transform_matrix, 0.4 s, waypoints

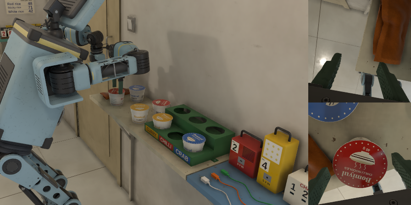R 441 69 90, 0 0 -100, -16 -99 0, 102. L 426 270 123, 11 1 -99, 1 -100 0, 60. Base. Camera -281 -1426 692, 50 78 -38, 85 -53 3
right matrix: 0.988 -0.156 -0.004 0.441 -0.156 -0.988 0.005 0.069 -0.004 -0.004 -1.000 0.090; gripper: 0.102
left matrix: 0.994 0.009 0.106 0.426 0.009 -1.000 0.006 0.270 0.106 -0.005 -0.994 0.123; gripper: 0.060
base: 0.000 0.000 0.000

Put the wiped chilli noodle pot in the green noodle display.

right matrix: 0.987 -0.159 -0.004 0.441 -0.159 -0.987 0.005 0.069 -0.005 -0.005 -1.000 0.077; gripper: 0.098
left matrix: 0.994 0.009 0.106 0.427 0.009 -1.000 0.006 0.270 0.106 -0.005 -0.994 0.123
